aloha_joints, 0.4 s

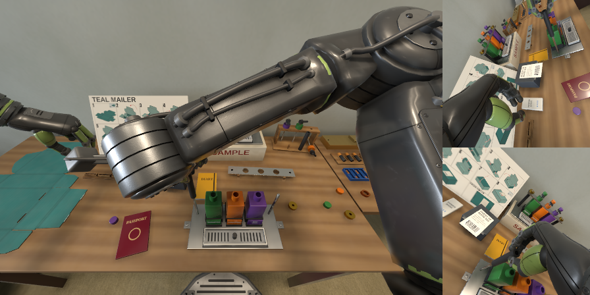R joints 122 0 -89 118 82 -96 117, 324 86 236, 7 -1 -100, 100 0 7, 8, tips 16 36 124, 24 58 125, 6 59 125, -10 43 56, -22 42 51. L joints 97 84 -75 95 121 -86 -46, 399 399 237, 0 0 -100, -47 88 -1, 14, tips 15 -32 124, 23 -61 126, 7 -61 125, -10 -40 66, -21 -39 59. Torso joints 357. Base. Head 0 43. Camera 104 3 532, 73 0 -68, 0 -100 0
[1.690, 1.469, -1.315, 1.665, 2.103, -1.496, -0.800, 0.14, 0.015, -0.032, 0.124, 0.023, -0.061, 0.126, 0.007, -0.061, 0.125, -0.010, -0.040, 0.066, -0.021, -0.039, 0.059, 2.121, -0.007, -1.548, 2.053, 1.439, -1.678, 2.047, 0.08, 0.016, 0.036, 0.124, 0.024, 0.058, 0.125, 0.006, 0.059, 0.125, -0.010, 0.043, 0.056, -0.022, 0.042, 0.051, 0.357, 0.000, 0.000, 0.000, 0.000, 0.749]

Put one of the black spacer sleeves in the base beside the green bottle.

[1.690, 1.469, -1.315, 1.665, 2.103, -1.496, -0.800, 0.14, 0.015, -0.032, 0.124, 0.023, -0.062, 0.125, 0.006, -0.061, 0.124, -0.010, -0.040, 0.066, -0.021, -0.039, 0.059, 2.084, -0.025, -1.597, 2.080, 1.389, -1.661, 2.095, 0.00, 0.017, 0.055, 0.116, 0.022, 0.047, 0.121, 0.006, 0.050, 0.120, -0.010, 0.043, 0.056, -0.021, 0.041, 0.052, 0.357, 0.000, 0.000, 0.000, 0.002, 0.749]
